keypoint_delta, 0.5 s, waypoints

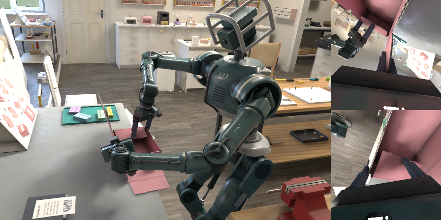R -84 622 1179, -18 98 -6, -53 -15 -83, 95. L -161 554 960, -22 23 95, -92 28 -28, 3. Base. Camera 688, 2 39 92, 100 -5 0

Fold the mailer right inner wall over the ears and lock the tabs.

R485502507418485493561511503 L499499499509503502500505499 B500500500
